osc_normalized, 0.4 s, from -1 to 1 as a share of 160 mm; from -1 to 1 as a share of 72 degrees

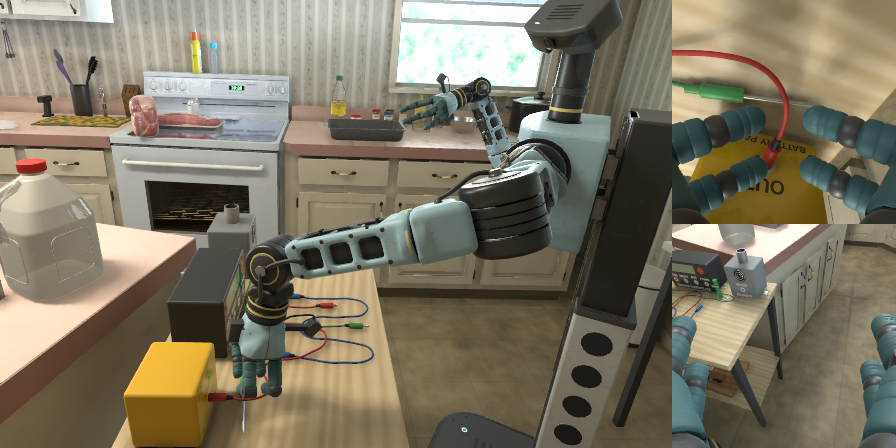R 464 -269 343, 60 72 -36, 76 -65 -4, 112, tips 19 -66 131, 19 66 131, -19 66 131, -19 -66 131. L 367 625 54, 14 16 -98, -76 65 0, 20, tips 19 18 109, 19 -18 109, -19 -18 109, -19 18 109. Base. Camera -4 1040 567, 45 -81 -39, -87 -50 4

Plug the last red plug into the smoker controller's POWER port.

[0.000, -0.002, -0.001, 0.000, 0.000, 0.000, -1.00, 0.000, 0.000, 0.000, 0.000, 0.000, 0.000, 0.000, 0.000, 0.000, 0.000, 0.000, 0.000, 0.063, -0.278, 0.006, -0.016, -0.142, 0.392, 0.65, 0.000, 0.000, 0.000, 0.000, 0.000, 0.000, 0.000, 0.000, 0.000, 0.000, 0.000, 0.000, 0.000, 0.000, 0.000]
